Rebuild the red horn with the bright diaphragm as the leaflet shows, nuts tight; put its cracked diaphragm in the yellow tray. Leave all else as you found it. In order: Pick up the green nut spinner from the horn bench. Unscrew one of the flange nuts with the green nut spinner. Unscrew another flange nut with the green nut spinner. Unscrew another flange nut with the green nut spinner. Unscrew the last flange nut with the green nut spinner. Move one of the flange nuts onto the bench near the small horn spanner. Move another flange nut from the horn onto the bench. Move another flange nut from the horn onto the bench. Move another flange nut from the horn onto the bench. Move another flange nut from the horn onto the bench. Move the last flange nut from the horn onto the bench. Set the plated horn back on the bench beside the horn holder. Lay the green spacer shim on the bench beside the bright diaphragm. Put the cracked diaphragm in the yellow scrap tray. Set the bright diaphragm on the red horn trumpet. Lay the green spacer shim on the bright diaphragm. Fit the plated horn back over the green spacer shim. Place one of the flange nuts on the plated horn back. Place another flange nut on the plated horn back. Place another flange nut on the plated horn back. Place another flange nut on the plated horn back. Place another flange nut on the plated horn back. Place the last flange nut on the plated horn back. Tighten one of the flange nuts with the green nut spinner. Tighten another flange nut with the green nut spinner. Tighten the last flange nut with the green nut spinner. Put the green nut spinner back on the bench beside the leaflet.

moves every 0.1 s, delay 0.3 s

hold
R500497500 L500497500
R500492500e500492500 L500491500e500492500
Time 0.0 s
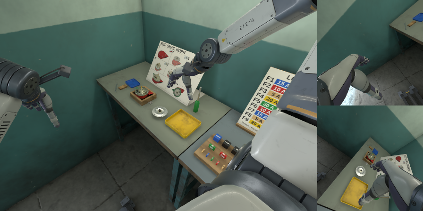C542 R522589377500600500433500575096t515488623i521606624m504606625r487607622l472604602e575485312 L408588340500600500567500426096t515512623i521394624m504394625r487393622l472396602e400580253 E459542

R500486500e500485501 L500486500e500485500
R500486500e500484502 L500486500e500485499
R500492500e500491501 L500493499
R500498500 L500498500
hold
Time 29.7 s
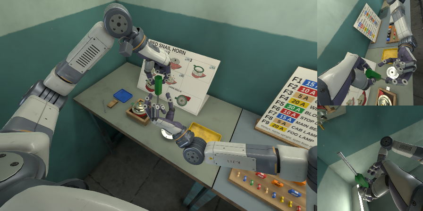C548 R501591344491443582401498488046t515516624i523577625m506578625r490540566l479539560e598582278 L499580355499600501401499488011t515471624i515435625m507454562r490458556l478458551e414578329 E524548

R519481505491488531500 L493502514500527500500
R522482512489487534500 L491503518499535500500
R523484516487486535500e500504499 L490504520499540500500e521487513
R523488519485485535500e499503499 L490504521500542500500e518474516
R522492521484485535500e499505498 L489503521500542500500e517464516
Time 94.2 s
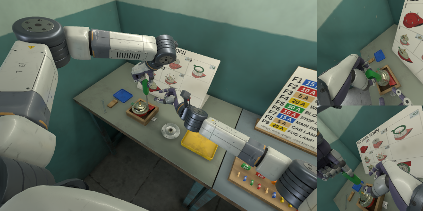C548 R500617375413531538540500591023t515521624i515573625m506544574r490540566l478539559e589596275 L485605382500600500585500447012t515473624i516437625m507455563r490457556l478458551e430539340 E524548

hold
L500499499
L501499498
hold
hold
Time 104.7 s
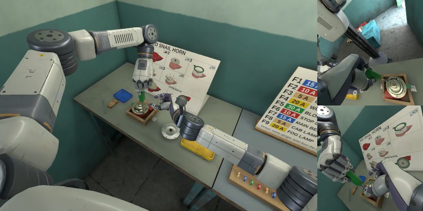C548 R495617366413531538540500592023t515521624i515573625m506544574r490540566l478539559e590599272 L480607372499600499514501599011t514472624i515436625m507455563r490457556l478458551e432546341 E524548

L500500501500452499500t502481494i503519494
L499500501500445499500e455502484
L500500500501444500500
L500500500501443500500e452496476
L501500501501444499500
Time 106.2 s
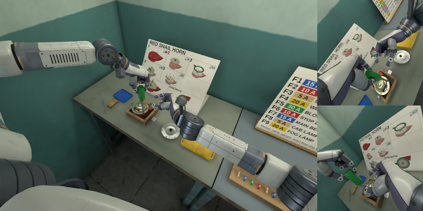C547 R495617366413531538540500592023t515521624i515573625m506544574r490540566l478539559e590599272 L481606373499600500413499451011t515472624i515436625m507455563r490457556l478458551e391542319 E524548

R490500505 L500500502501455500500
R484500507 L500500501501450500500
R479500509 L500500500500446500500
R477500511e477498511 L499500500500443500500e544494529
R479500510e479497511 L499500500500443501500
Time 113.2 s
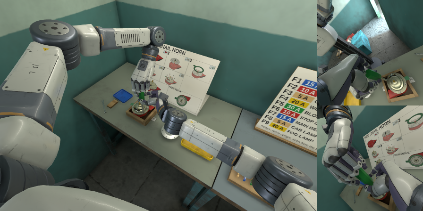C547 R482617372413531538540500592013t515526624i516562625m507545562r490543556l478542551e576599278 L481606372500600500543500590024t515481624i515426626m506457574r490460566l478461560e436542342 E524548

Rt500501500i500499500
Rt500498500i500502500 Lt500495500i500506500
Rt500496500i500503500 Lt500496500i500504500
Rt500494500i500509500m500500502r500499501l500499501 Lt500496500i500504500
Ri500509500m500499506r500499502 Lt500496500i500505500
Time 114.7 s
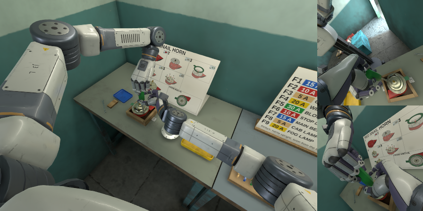C548 R482617372413531538540500592022t515521624i515573625m506544573r490539564l479539559e576599278 L481607372500600500543500590011t515472624i516436625m506456571r490460563l479461556e436542342 E524548

L500500501500475500500m500500497r500499497l500499498
L499500501500461500500e481503496
L499500501500450500500m500500497l500499498
L499500500500446500500e462501489
L500500500500445499500m500499498r499499499l500499499
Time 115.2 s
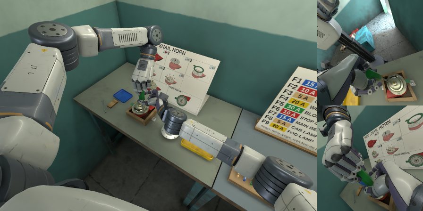C548 R482617372413531538540500592022t515521624i515573625m506544574r490540566l479539559e576599278 L480607372500600500526500597011t515472624i516436625m507456566r490460559l479460553e434543342 E524548

L500500500501445499500e453498481
L500500500501444500500
L499500500500445500500t502487497r500498499
L500501500500446499500e457497473
L500501500501447499500
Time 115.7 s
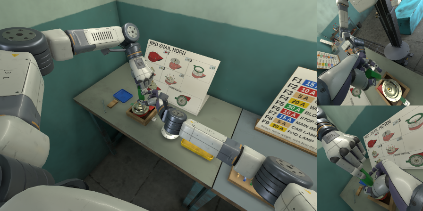C548 R482617372413531538540500592022t515521624i515573625m506544574r490540566l479539559e576599278 L481606373500600500438500579011t514472624i516436625m507455563r490458556l478459551e416543336 E524548

L500500499501450499500
L500500499501456499500e479492481
R500500501 L500501500500461500500
L501501500500464500500
L501501499500464500500e494500494
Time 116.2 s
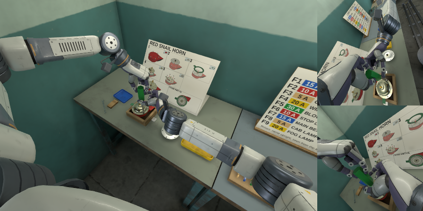C547 R482617372413531538540500592022t515521624i515573625m506544574r490540566l479539559e576599278 L480607373499600500400499496011t514472624i516436625m507455563r490457556l478458551e396542323 E524548

L500501499500465500500e494508496
L499501500500464500500
L499501502500460500500
L501500502501457500500
L501500501501454500500
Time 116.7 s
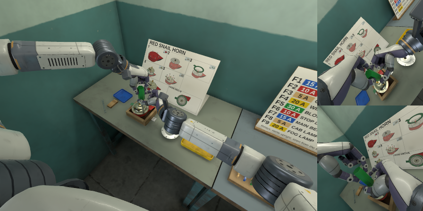C547 R482617372413531538540500592022t515521624i515573625m506544574r490540566l479539559e576599279 L480606372500600500423499436011t514472624i516436625m507455563r490457556l478458551e391540318 E524548

L501500501500450500500
L500500501500446500500
L500500501500444501500t503487497i501512497e547494530
L501500500500444501500
L501500500500444501500e549497524
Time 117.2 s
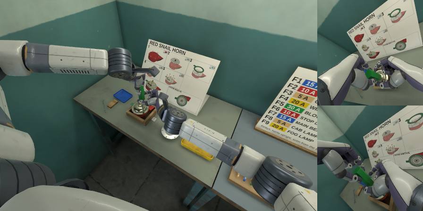C547 R482617372413531538540500592022t515521624i515573625m506544574r490540566l479539559e576599279 L480606372501600500489500401011t514472624i516436625m507455563r490457556l478458551e398540325 E524548

L500501500499444501500
L500501500499444501500e545492515
L500501499499444501500e545484511
L500500500499444501500e541481507
L501500500499455500500e529488504
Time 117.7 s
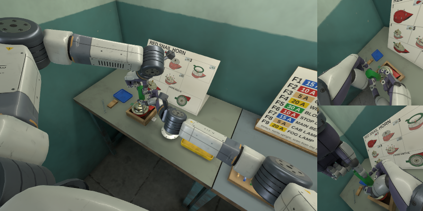C547 R482617372413531538540500592022t515521624i515573625m506544574r490540566l479539559e576599279 L480606373501600501577500436011t516471624i515435625m507455562r490457556l478458551e421539338 E524548

L501500501500475500500
hold
hold
hold
Rt500504500i500496500 Lt501490497i502510497
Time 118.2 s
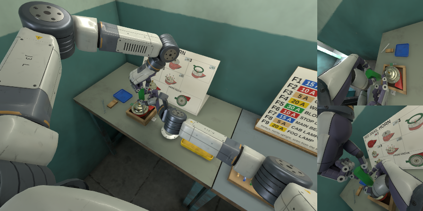C548 R481617372413531538540500592022t515521624i515573625m506544574r490540566l479539559e576599278 L481606373500600500599500511011t516471624i515435625m507455562r490457556l478458551e437533341 E524548

Lt500496499i500504499
Rt500504500i500495500 Lt500501500i500499500
Rt500503500i500495500 Lt500503500i500497500
Rt500503500i500495500 Lt500505500i500495500
Rt500503500i500495500 Lt500509500i500491500m500501505r500501502l500501503
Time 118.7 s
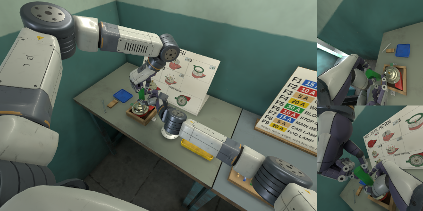C548 R482617372413531538540500592018t515523624i516570625m506544574r490540566l479539559e576599278 L481607373500600500599500511011t516472624i515435625m507455562r490457556l478458551e437533341 E524548

Rt500504500i500495500 L500500500t500506500i500494500m500502507r500502506
Rt500502500i500497499 Lm500502507r500502504l501502506
Rt500507498i500493497m500500498r500500498l500500499 Lm500500506r500502506
Rt501512497i502489496m500500497r500500497l500500497 Lm500499505r500501505l500500503
Rt501513497i502489497m500500497r500500497l501500497 Ll500500502
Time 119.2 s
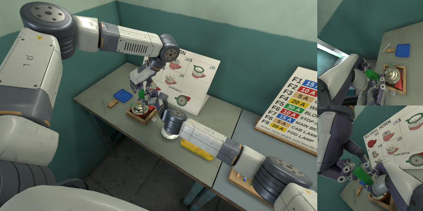C548 R482617372413531538540500592013t515526624i516565626m506544574r490540566l479539559e576599278 L481607373500600500599500511023t515480624i515426625m507457567r490458558l478459553e437533341 E524548

Rt501513497i502489497m500500497r500500497 Lr500500502l500500502
Rm500500497r500500497l501501498 L500500500500501500500r500500501
Ri501488497m500500497r500500497l500500498 L500500500500508500500
Rm500500497r500500497l500500498 L500500500500519500500
Rm500500497r500500497l500500498 L500500500500534500500
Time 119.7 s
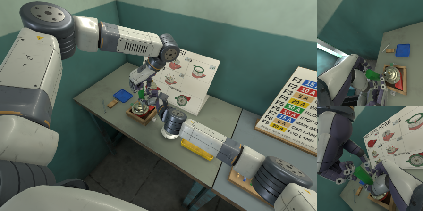C548 R482617372413531538540500592011t515528624i516564625m506544571r490540563l479539556e576599278 L481607373500600500599500511024t515481624i515426625m507456574r490460565l478461559e437533341 E524548

R500500499 L500500500500547500500e478490493
Rm500500497r500501498l500501498 L500500499500553500500
L500500499500554500500e464490487
R499500499 L500500499499555500500e456501485
Rm500501498r499501499l500501499 L500500500499555500500
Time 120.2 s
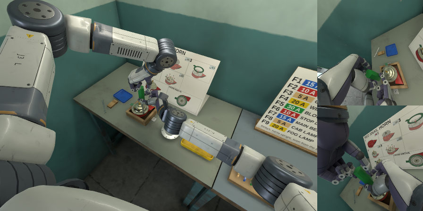C548 R482617372413531538540500592011t515528624i515564625m506544566r490540558l479540553e576599278 L480607373500600500594500467024t515481624i515426625m507456574r490460566l478461559e432530339 E524548

L499500500500554499500
L500500499500555499500e446519473
Rr500502499 L500500499500554499500
L500500500500553500500
L500500501500548499500
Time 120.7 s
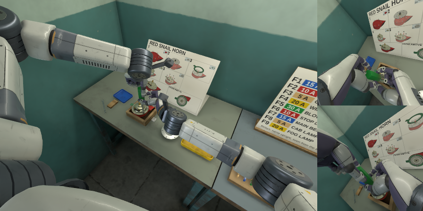C548 R481617372413531538540500592011t515528624i515564625m506545563r490541557l478541551e576599278 L481607372500600499525500403024t515481624i515426625m507456574r490460566l478461559e410531331 E524548

L500501501500541499500
L500500501500538499500
L500500501500537499500
L499500501500536500500
L499500501500536500500e503509504
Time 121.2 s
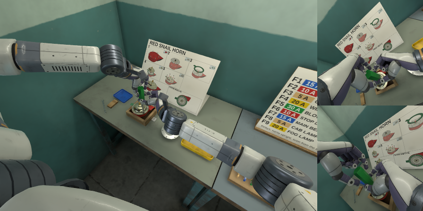C548 R482617372413531538540500592012t515528624i515564625m506545563r490543556l478541551e577599278 L481607372499600500441499419024t515481624i515426625m507456574r490460566l478461559e393538320 E524548

L500500500500538500500
L501500500499539499500e512506512
L501500500500542500500
L500500500500547500500
L500501499500552500500e534503525
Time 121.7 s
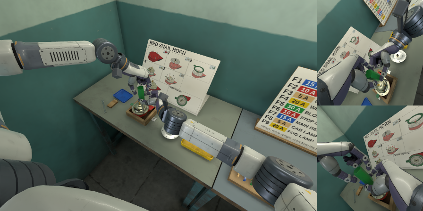C547 R481617372413531538540500592012t515528624i515564625m506545563r490543556l478541551e576599278 L481606372499600500404499471024t515481624i515426625m507456574r490460566l478461559e393542320 E524548

L501500500500555500500
L501499500500555500500
R501500500 L500500500499556500500e547500523
L499500500500556501500
L499500500501555501500
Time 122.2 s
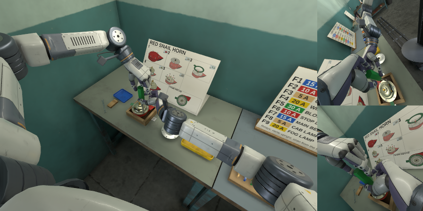C548 R482616372413531538540500592012t515528624i515564625m506545563r490543556l478541551e577599279 L481606372500600501415500553024t515481624i515426625m507456574r490460566l478461559e407543331 E524548

L499500500501556501500e540497512
L499500500500555502500
L499500501500550502500
L499500501500532501500
L499500501
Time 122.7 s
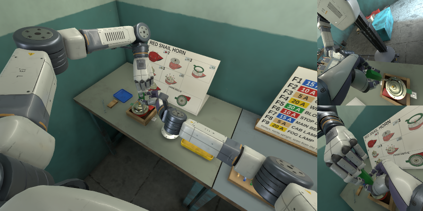C548 R482617372413531538540500592012t515528624i515564625m506545563r490543556l478541551e576599278 L481606372502600500497500600024t515481624i515426625m507456574r490460566l478461559e428544340 E524548

L499500501501502501500
hold
Rt501511497 L500500500t500499500i500501500
Rt500506499i501495499 Lt500495500i500505500
Rt500499500i500501500
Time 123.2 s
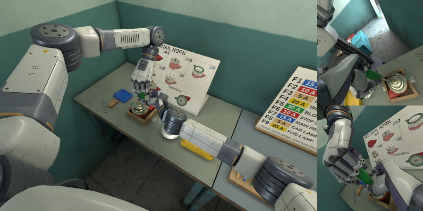C547 R482617372413531538540500592012t515528624i515564625m506545563r490543556l478541551e577599278 L481606372500600499543500590024t515481624i515426625m507456574r490460566l478461559e436543342 E524548

Rt500498500i500502500 Lt500495500i500505500
Rt500496500i500504500 Lt500496500i500505500
Rt500493500i500508500m500499503r500498502l500499501 Lt499496500i500505500
Rt500495500m500498507r500499504l500499503 Lt499496500i500505500
Ri500504500m500498507r500497505l501497504 Lt499496500i500506500
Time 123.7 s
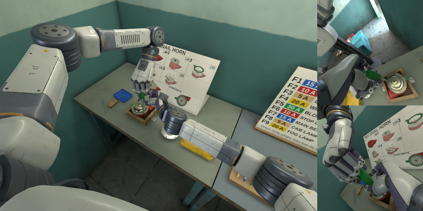C547 R482617372413531538540500592014t515526624i515565626m506545563r490543556l478541551e576599278 L481606372500600500543500590017t516476624i515431625m507456574r490460566l478461559e436543342 E524548

Rm500500507r500499506l501499505 Lt500496499i500505499
Rm500500505r500500504 Lt501492497i501509497m500500498r500500498l501500498
Rr500500504l500500503 Lt502487496i502512496m500500497r500500497
Rr500500502 Lm500500497l501500497
R500500500r500500502l500500502 Lt502486497i502512497m500500497r500500497
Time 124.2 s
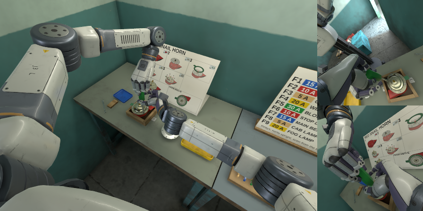C547 R482617372413531538540500592022t515520624i515573626m506543570r490540561l479539555e577599278 L481606372500600500543500590012t515473625i515435626m507456574r490460566l478461559e436543342 E524548

Lt501486497m500500497r500500497l501500498
Rr500500501 Li502512496m500500497r500500497l500500498
L500500500500494500500e498497499
L500500500500484500500i502513496m500500497r500500497l500500498
L500500500500470500500
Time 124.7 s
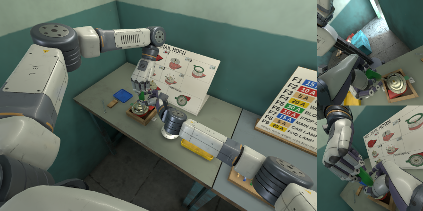C548 R482617372413531538540500592023t515520624i515573626m506543574r490541565l478539559e577599278 L481606372500600500543500590011t515472624i515436626m507456570r490460562l479461556e436543342 E524548

L500500500500457500500m500500497r500499498l500499498e478503495
L500500501501449500500
L500500501501445499500m500499498r500499499l500499499
L500500500500444499500e455500484
L499500500500444499500t502487496m500499498r499499499l500499499
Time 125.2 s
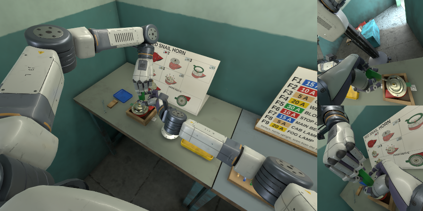C548 R482617372413531538540500592023t515520624i515573626m506543574r490540566l478539559e576599278 L481606372499600500506500600011t515472624i516436625m507456565r490460558l479460553e431544341 E524548

L500500501500445500500
L500500501501445499500e455496474
L500500501501446499500r500499499
L499500500501448499500
L500500500501452499500
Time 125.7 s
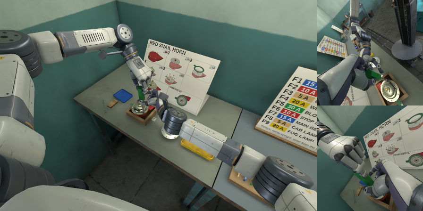C547 R482617372413531538540500592023t515520624i515573626m506543574r490540566l478539559e577599278 L481606372499600500420499560011t515472624i516436625m507455563r490458557l478459551e410544333 E524548

L500500500501457499500
L501500500500462500500e488491488
R500500501 L500501500500464500500
L500500500500464500500e495498495
L500500499500464500500e497508498
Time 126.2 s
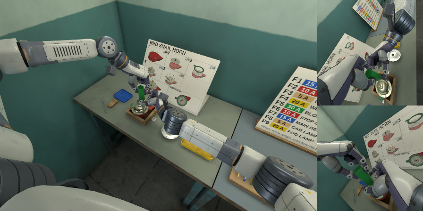C547 R482617372413531538540500592023t515520624i515573626m506543574r490540566l478539559e577599278 L481606373500600500403500476011t515472624i516436625m507455562r490458556l478458551e393542321 E524548

L500500500500462500500
L499500501500459500500
R500500500 L500500502500457500500t503487497r500499500
L500500501500453500500
L500500500500448500500
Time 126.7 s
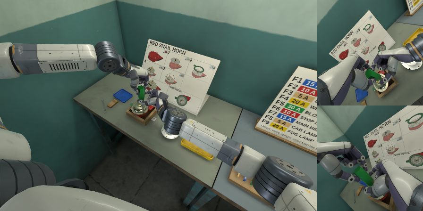C547 R482616372413531538540500592023t515520624i515573626m506543574r490540566l478539559e577599279 L480606372500600500436500423011t515472624i516436625m507455562r490458556l478458551e391541319 E524548

L500500500500445500500
L500500500500444501500
L500500500500445501500e547498526
L500500500500444501500
L500501499499444501500e545495518
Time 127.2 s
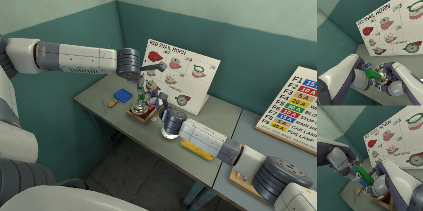C547 R481616372413531538540500592023t515520624i515573626m506543574r490540566l478539559e576599279 L480606373501600500507500400011t516472624i516436625m507455562r490457556l478458551e404540329 E524548

L500501498499445501500e545481513
L500500499499445501500e544475509
L500500499499446500500e537478505
L501500500499462500500e524486502
L500500500500483500500
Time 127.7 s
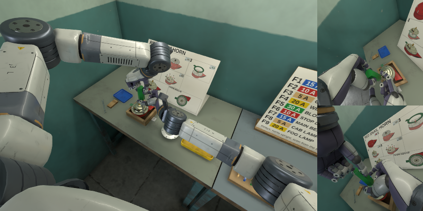C548 R481617372413531538540500592023t515520624i515573626m506543574r490540566l478539559e576599278 L480607372501600501591500459011t516472624i516436625m507455562r490457556l478458551e427538339 E524548

hold
L499500500
hold
Rt501505500i500494500 Lt501492498i501508498
Lt500499500i500501500
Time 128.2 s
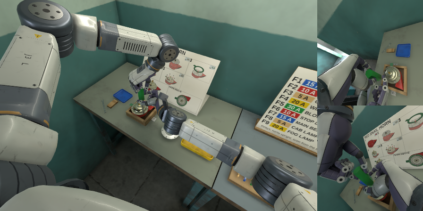C548 R481617372413531538540500592023t515520624i515573626m506543574r490540566l478539559e576599278 L480606372500600500599500512011t516472624i516436625m507455562r490457556l478458551e437532341 E524548

Rt500505500i500494500 Lt500502500i500498500
Rt500504500i500494500 Lt500504500i500496500
Rt500504500i500494500 L500500500500503500500t500508500i500492500m500501502r500501501l500501501
R500500499t500504500i500494500 L500500500500512500500i500492500m500501506r500500503l500501504
Rt500503499i500495498 L500500500500525500500t500504500i500495500r500501504l500501503
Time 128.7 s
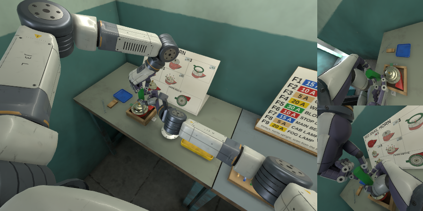C548 R481617372413531538540500592015t515525624i515567626m507543574r490540566l478539559e576599278 L480606372500600500599500511013t516473624i515434626m507455562r490457556l478458551e437532341 E524548

Rt500508498i501491497m500500498r500500498l501500498 L500500500500540500500t499501500m499500506r500501503l501501505
Rt501514496i502487495m500500497r500500497 L500500500500550500500m499500506r500503504l501501504e476489492
R500500500i502488496m500500497l501500497 L500500500500554500500r500502504l501501504
Rt501514496i502488496m500500497r500500497 L501500500500555500500m500500503
Rm500500497r500500497l501500498 L501500499500554500500r500500502e453508484
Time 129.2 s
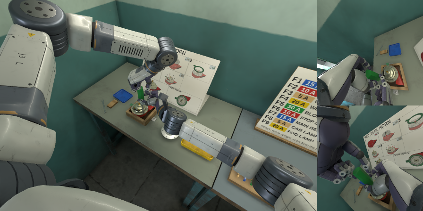C548 R481617372413531538540500592012t515526624i515563625m507543573r490540565l479539559e576599278 L480607372500600500598500478024t516480624i515426626m507456569r490458560l478460555e433530339 E524548

Rt501513497m500500497r500500497l500500498 L501500500500554500500m500500501r500500502l500500501
L501500500500555500500e446519476
Ri502487496m500500497r500500497l500500498 L500500500500555500500
L499500500500554499500
Rm500500497r500501497l500501498 L500500500500551499500
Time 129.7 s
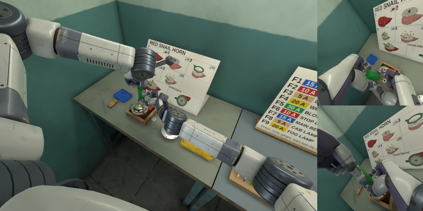C548 R482617372413531538540500592011t515527624i515563625m507543568r490540561l479539555e576599278 L481607372500600500537500407024t515480624i515426626m506456574r490460565l479461559e413530332 E524548

L500500500500545499500
L500500501500540499500
Rm500501499r499501499l500501499 L500500501499537499500e492501493
L500500501499537500500
L500500501500536500500
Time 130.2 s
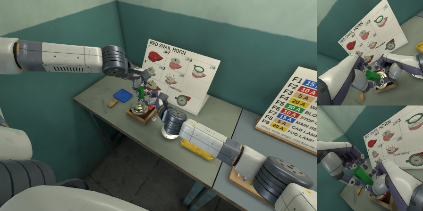C547 R482617372413531538540500592011t515527624i515563625m507543564r490541557l479540552e577599278 L481606372499600500448500414024t515480624i515426626m506456574r490460566l479461560e394538320 E524548

Rm500501499r500502499l500501499 L500500500500536500500
L500500500500538499500
L500500500500540499500
L501500500500544499500
L501500499500550500500
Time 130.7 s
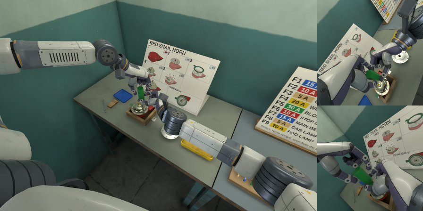C547 R482617372413531538540500592012t515527624i515563625m507545563r490542556l478541551e576599278 L481607372499600500407499463024t515480624i515426626m506456574r490460566l479461560e393540320 E524548

L501500499500554500500e538502527
L500500500500556500500
L500499500500556500500
L500500499500556501500e547501522
L499500500500556501500
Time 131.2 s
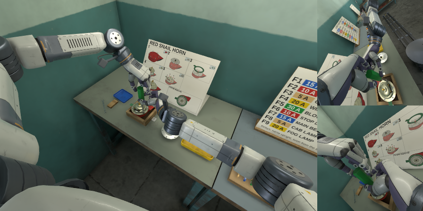C548 R482617372413531538540500592012t515527624i515563625m507545563r490543556l478542551e577599278 L481607372500600500409500542024t515480624i515426626m506456574r490460566l479461560e404543329 E524548

L499500500500556501500e545496515
L499501500501555501500
L499500501501555501500
L499500501501544501500e521496504
L499500501500524501500
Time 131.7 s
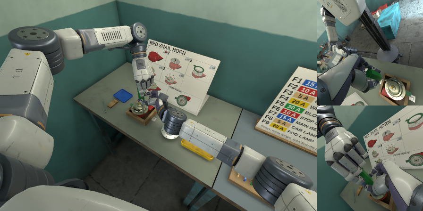C548 R482617372413531538540500592012t515527624i515563625m507545563r490543556l478542551e576599278 L481607371501600499485501599024t515480624i515426626m506456574r490460566l479461560e427544340 E524548

hold
hold
hold
Rt501511498i501491498 Lt500495500i500505500
Rt500504499i500497499
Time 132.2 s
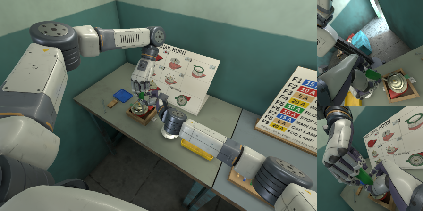C547 R481617372413531538540500592012t515527624i515563625m507545563r490543556l478542551e576599278 L480606372501600499543501590024t515480624i515426626m506456574r490460566l479461560e436542342 E524548

Rt500499500i500501500 Lt500495500i500506500
Rt500496500i500503500 Lt500496500i500506500
Rt500495500i500504500 Lt500496500i500506500
Rt500493500i500508500m500499505r500498504l501498504 Lt500496500i500506500
Rt500497500i500506500m500498507l500499503 Lt500499500i500502500
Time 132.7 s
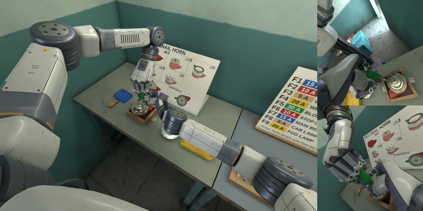C548 R482617372413531538540500592013t515526624i515564625m507545563r490543556l478542551e576599278 L480606372500600499543500590017t515476624i516431626m506456574r490460566l479461560e436542342 E524548

Rm500498507r500498507l501498506 Lt500495499i500506498l500500499
Rm499500506r500499504l500499503 L500500500t501490497i501510496m500500497r500499498l501500497
Rm499500505r500500504 Lt501486496i502513496r500500497
Rr500500502l500500502 Lm500500497r500500497l501499497
Rr500500502 Lm500500497r500500497l501500497
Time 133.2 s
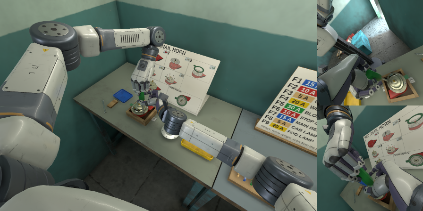C547 R482617372413531538540500592022t515520624i515572626m507543569r490541560l478540554e576599278 L480606372500600500543500590013t515474625i515435626m506456574r490460566l479461560e436542342 E524548

Rr500500502 Lm500500497r500500497l500500498
Rl501500502 Li501513496m500500497r500500497l500500498
Rr500499501 L500500500500498500500
L500500500501490500500m500500497r500499497l500499498
L500500500501480500500
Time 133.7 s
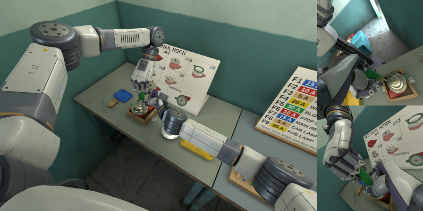C548 R482617372413531538540500592022t515521624i515573626m506543574r490541565l478539558e577599278 L480607372500600499543500590011t515472624i516436625m506456569r490460561l479461555e436542342 E524548

L500499500500465500500e485501497
L501500501500453500500m500500497r499499499l500499498
L500500501500446500500
L500500501500444499500e458502487
L499500500500444499500m500499499r500499499
